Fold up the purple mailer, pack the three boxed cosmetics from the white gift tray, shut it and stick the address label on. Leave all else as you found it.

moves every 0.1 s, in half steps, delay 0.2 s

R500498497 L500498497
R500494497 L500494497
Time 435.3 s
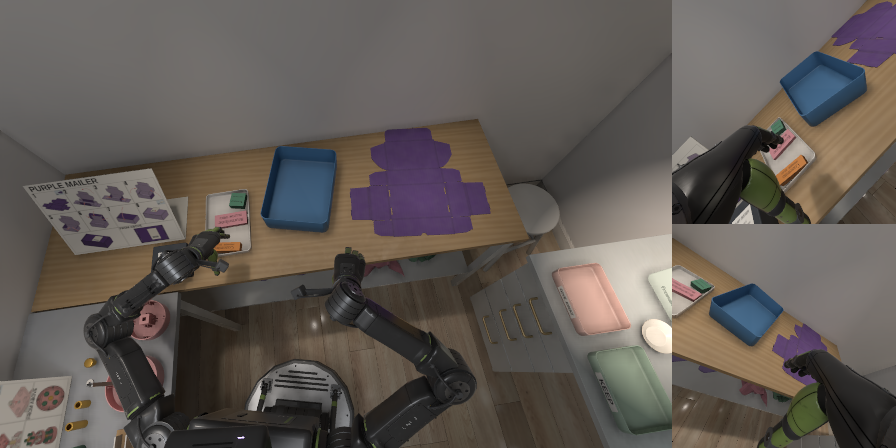C565 R498712306500600500508500600096t515488623i521606624m504606625r487607622l472604602e556695246 L404728329501600500493500400096t515512623i521394624m504394625r487393622l472396602e343716273

R500486497e500488500 L499486499e500488500
R499476499e500476500 L499476499e500476500
R499466499e500466500 L500466497e500466500
R500456497e499462501 L500456497e501460501
R500446497e497456503 L501446499e504456502
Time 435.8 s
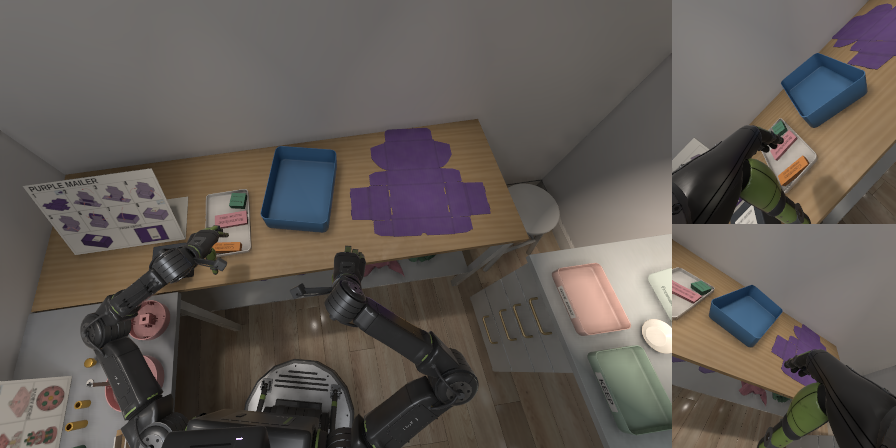C565 R498708306500600500508500600096t515488623i521606624m504606625r487607622l472604602e556692246 L404724329501600500493500400096t515512623i521394624m504394625r487393622l472396602e343713273

R500448497e499456501 L501448499e504456502
R500454497e500458500 L500454497e500458500
R500460497e500460500 L499460499e500460500
R499458499e500460500 L499458499e500460500
R499456499e499460501 L500456497e500460500
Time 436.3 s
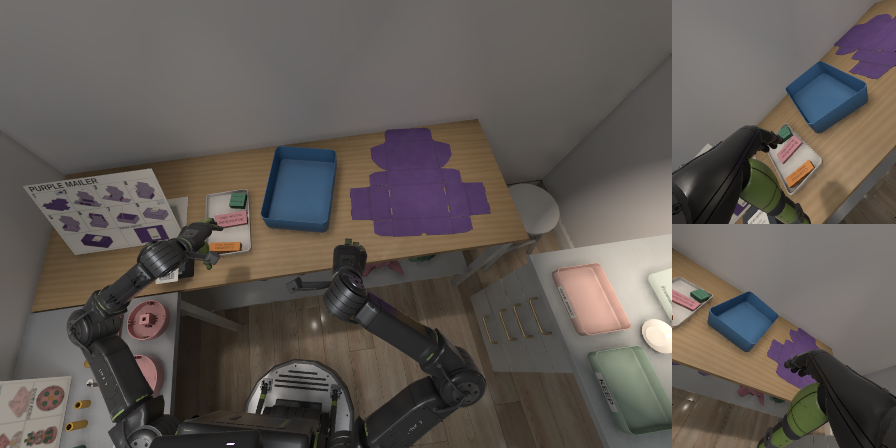C565 R498695306500600500508500600096t515488623i521606624m504606625r487607622l472604602e556680246 L404712329501600500493500400096t515512623i521394624m504394625r487393622l472396602e343701273

R500458497e500460500 L500458497e500462500
R500462497e501462501 L500460497e500462500
R500456497e500460500 L500456497e500458500
R500456497e500460500 L500456497e500460500
R500458497e500460500 L500458497e501462501
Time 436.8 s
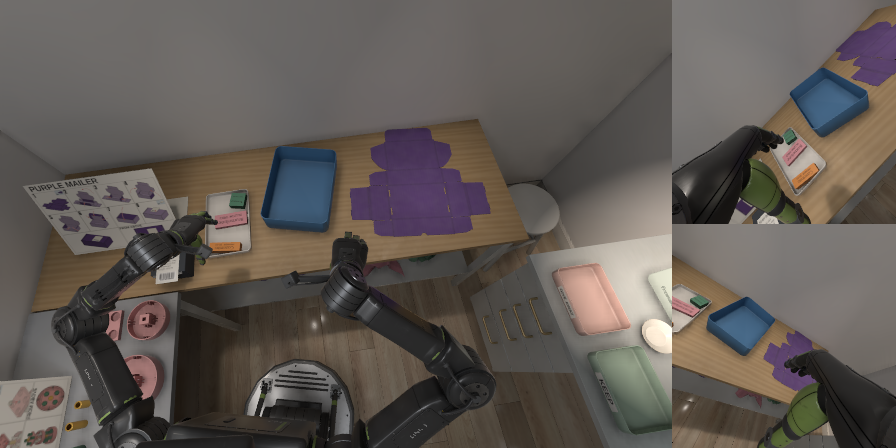C565 R498684306500600500508500600096t515488623i521606624m504606625r487607622l472604602e556669246 L404701329501600500493500400096t515512623i521394624m504394625r487393622l472396602e343690273

R500460497e501460501 L500458497e500460500
R500458497e501458501 L500458497e500458500
R500454497e499456501 L500456497e500458500
R500456497e499460501 L499458499e500460500
R500460497e499462501 L499458499e500462500
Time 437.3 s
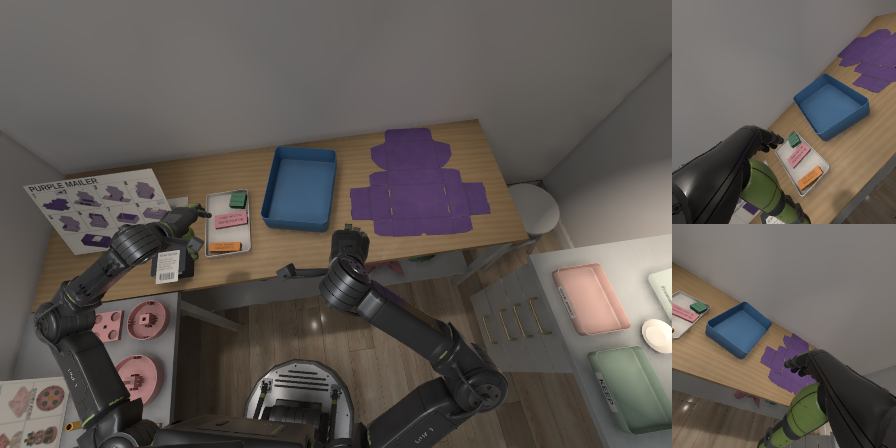C565 R498673306500600500508500600096t515488623i521606624m504606625r487607622l472604602e556658246 L404689329501600500493500400096t515512623i521394624m504394625r487393622l472396602e343679273

R499462499e500462500 L500460497e500462500
R500468497e501466501 L500468497e500466500
R500478497e504474502 L500478497e497474500
R500490497
R500496497 L500496497
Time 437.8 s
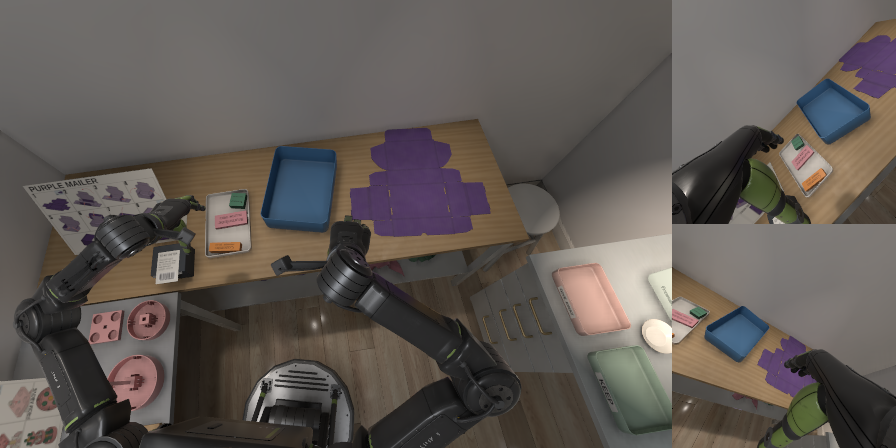C565 R498663306500600500508500600096t515488623i521606624m504606625r487607622l472604602e556647245 L404680329501600500493500400096t515512623i521394624m504394625r487393622l472396602e343668273

hold
hold
hold
hold
B502496501
B507488502
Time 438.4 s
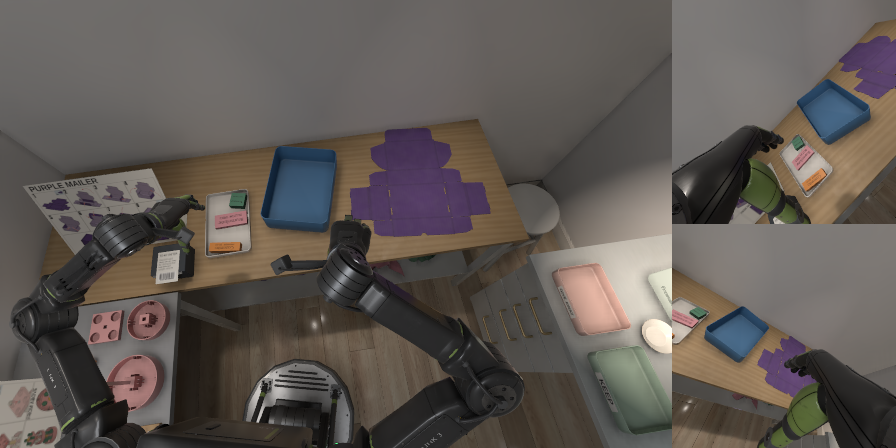C565 R498663306500600500508500600096t515488623i521606624m504606625r487607622l472604602e556646245 L404679329501600500493500400096t515512623i521394624m504394625r487393622l472396602e343667273

B513478504
B518469506
B522462508
B526455509
B530450510
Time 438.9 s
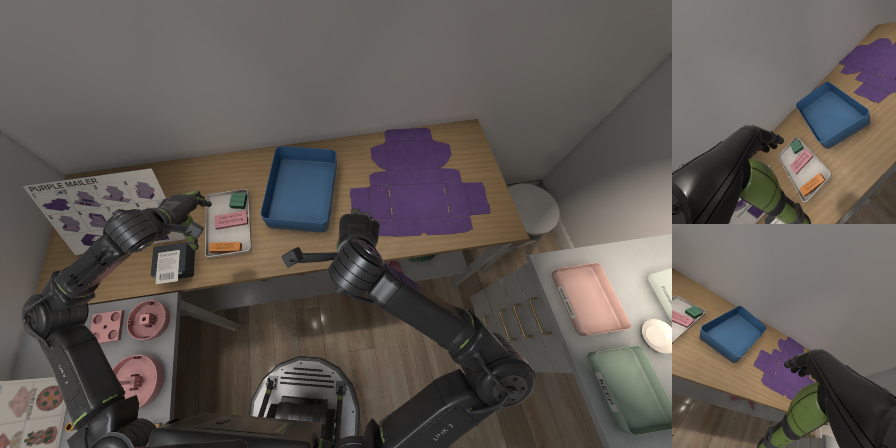C565 R505662311500600500507500600096t515488623i521606624m504606625r487607622l472604602e565646251 L410679333501600500494500400096t515512623i521394624m504394625r487393622l472396602e351667276

B532446511
B533444512
B534443512
B533444511
B531446510
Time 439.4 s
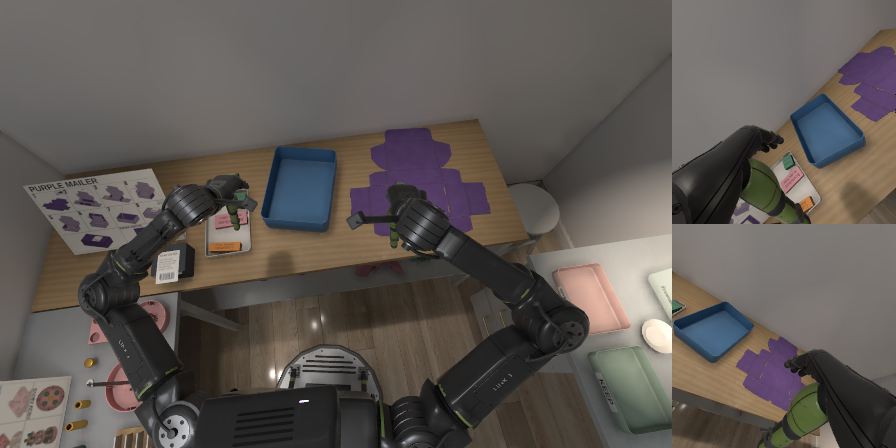C565 R530663328500600500503500600096t515488623i521606624m504606625r487607622l472604602e591646270 L434679346501600500498500400096t515512623i521394624m504394625r487393622l472396602e376667287

B530448510
B527454510
B523461508
B518468506
B513477505
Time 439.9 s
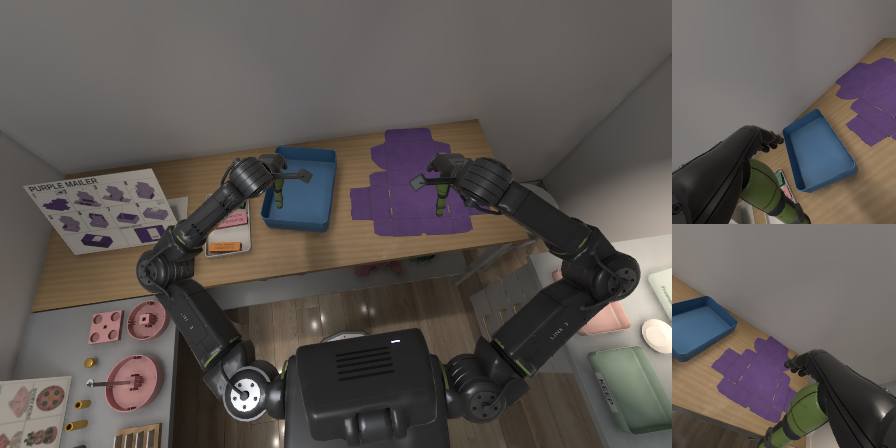C565 R555663346499600500499500600096t515488623i521606624m504606625r487607622l472604602e618646291 L459679361500600500502500400096t515512623i521394624m504394625r487393622l472396602e402667299

B508486503
B504494501
B503494501
B505487503
B510477505
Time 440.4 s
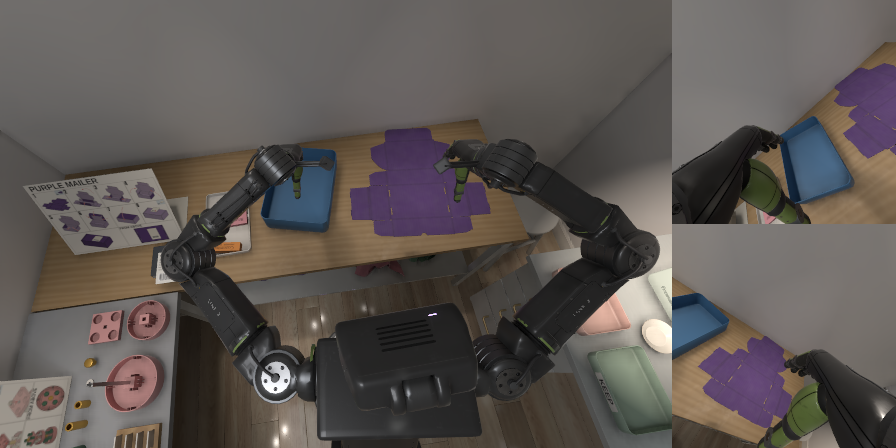C565 R564663354500600500497500600096t515488623i521606624m504606625r487607622l472604602e627645300 L468679367501600500504500400096t515512623i521394624m504394625r487393622l472396602e412667303

B514467506
B518459507
B521452509
B523447510
B524444511
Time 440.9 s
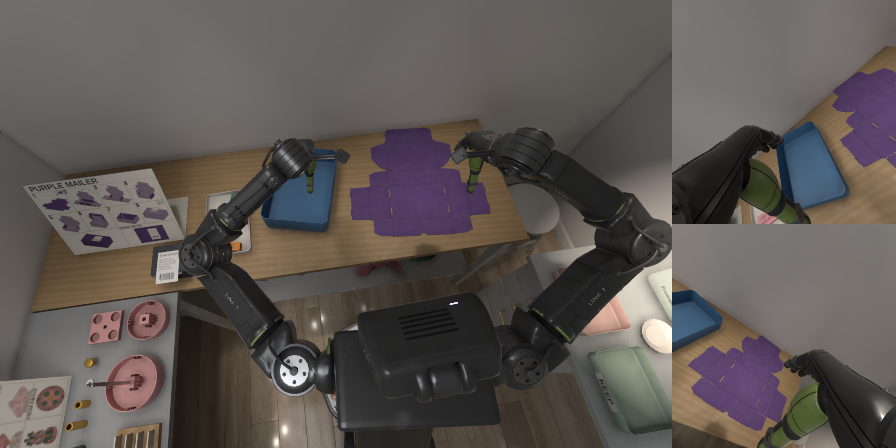C565 R575663361500600500495500600096t515488623i521606624m504606625r487607622l472604602e641646308 L478679372501600500505500400096t515512623i521394624m504394625r487393622l472396602e426667309

B525442511
B526441512
B526441512
B524443511
B522447510
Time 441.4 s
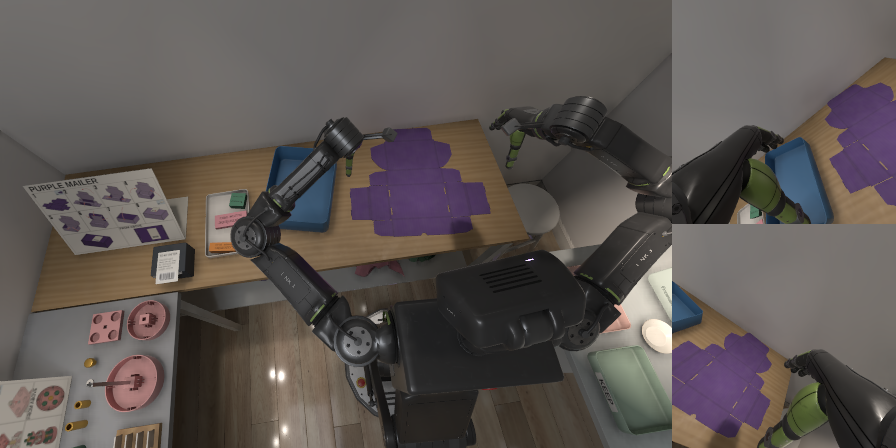C565 R600663377500600500491500600096t515488623i521606624m504606625r487607622l472604602e667646328 L503679384501600500510500400096t515512623i521394624m504394625r487393622l472396602e452667319

B521452509
B518459508
B514466506
B511474505
B507484503
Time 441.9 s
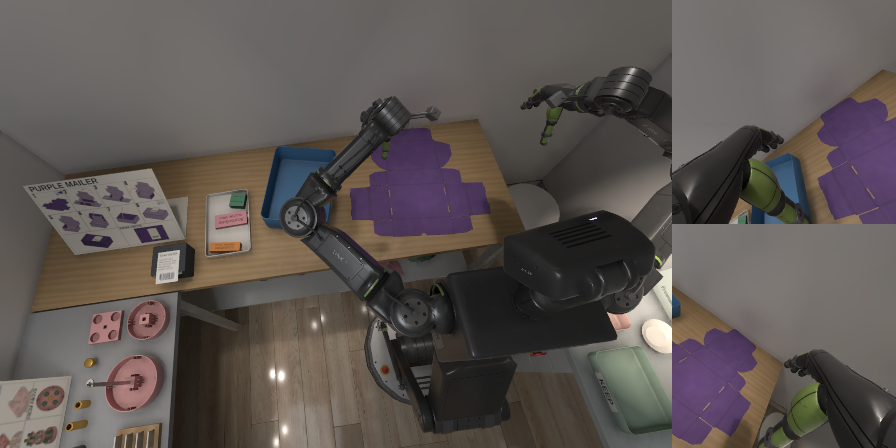C565 R623663394499600500487500599096t515488623i521606624m504606625r487607622l472604602e691645346 L526679397500600500513500401096t515512623i521394624m504394625r487393622l472396602e476667329

B503493502
hold
hold
hold
hold
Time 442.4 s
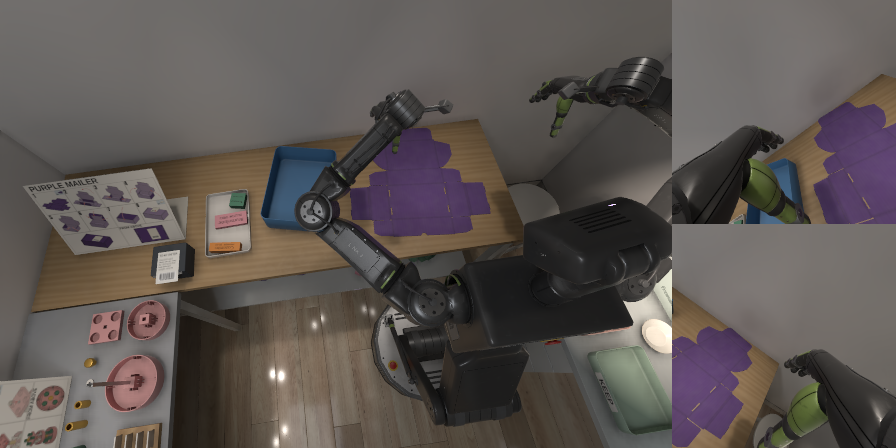C565 R628663398500600500486500599096t515488623i521606624m504606625r487607622l472604602e698645352 L531679401501600500515500401096t515512623i521394624m504394625r487393622l472396602e483667332

hold
hold
hold
hold
hold
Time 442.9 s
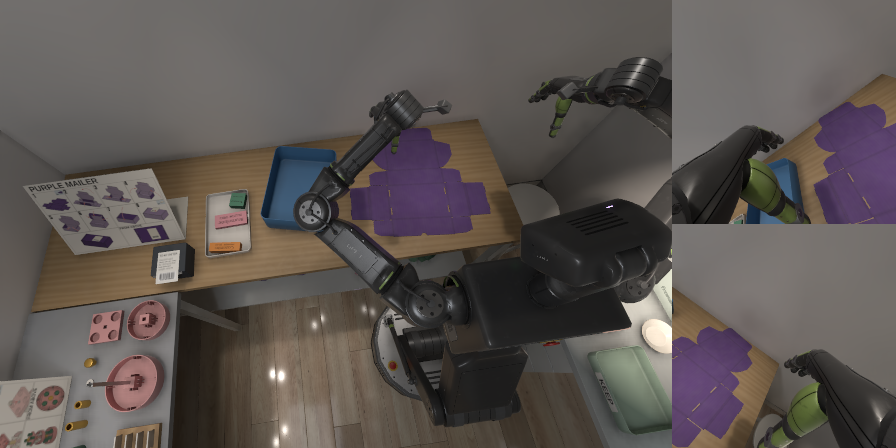C565 R628663398500600500486500599096t515488623i521606624m504606625r487607622l472604602e698646351 L531679401501600500515500401096t515512623i521394624m504394625r487393622l472396602e483667332

hold
Ri499500500m500495500r500499500
Ri497500500m500471496r500482501l500495503
Ri495500500m501447477r501452490l503467506
Rm502448460r502438461l507440489
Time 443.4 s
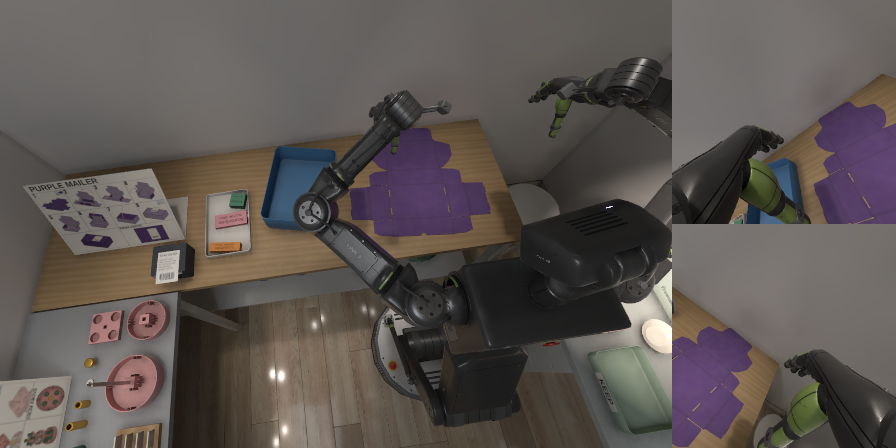C565 R628663398500600500486500599096t515488623i521606624m504605625r487606622l472604602e698646351 L531679401501600500515500401096t515512623i521394624m504394625r487393622l472396602e483667332

Ri497500500m502470456r502457450l507443460
Rm501490472l502472455
Rm500499489r501498481
Rm500499497l500502489
Rr500500495
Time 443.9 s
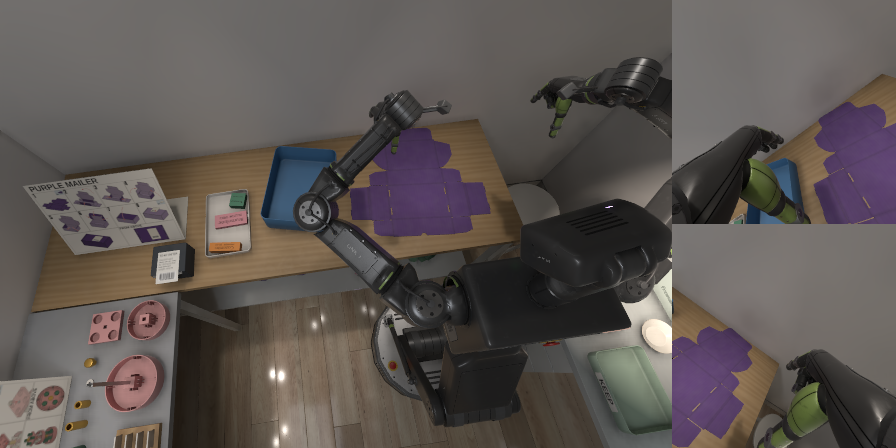C565 R628663398500600500486500599072t515488623i515605624m506544578r490540575l478537571e698646351 L531679401501600500515500401096t515512623i521394624m504394625r487393622l472396602e483667332

R499500499
R494504497498502504500
R487508495497502508500
R480512496494504511500
R472518496491506517500e497504506
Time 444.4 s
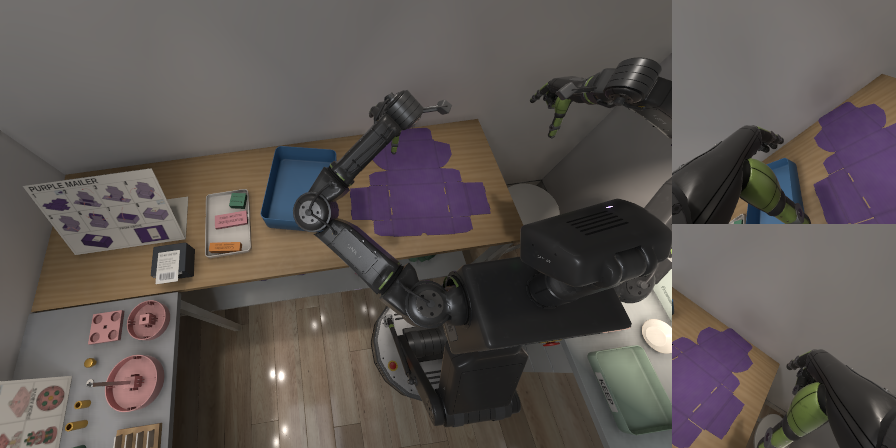C565 R628663398499600500486500599071t515488623i515605624m506543575r490540566l478539560e698646352 L531679401501600500515500401096t515512623i521394624m504394625r487393622l472396602e483667332

R465524495489508521500e497506506
R459526491488510525500e497510508
R452532487483512529500e495514510
R448534485478514532500e494514511
R443536482473518536500e495518513
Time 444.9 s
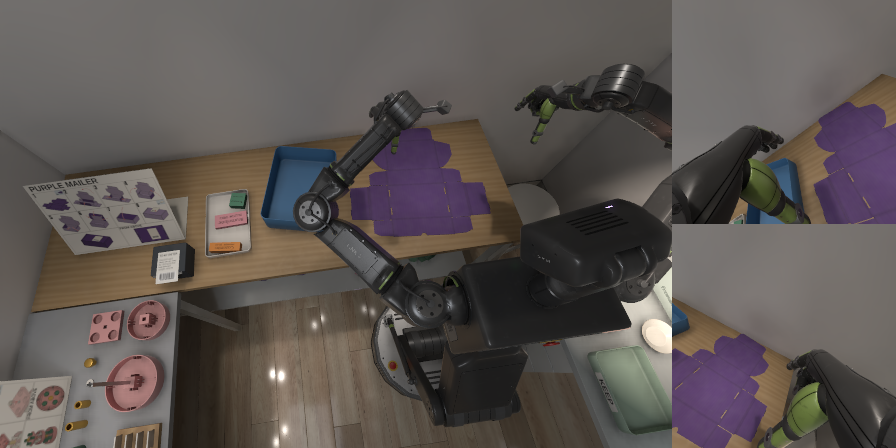C565 R620668397485599492492506599071t515488623i515605624m506543575r490540566l478539560e697648353 L531679401501600500515500401096t515512623i521394624m504394625r487393622l472396602e483667332

R440536479469522537500e494518514
R439538475463524540500e494520514
R436538472459526541500e494522514
R436538469452530542500e494524514
R437536468445534541500e492526515
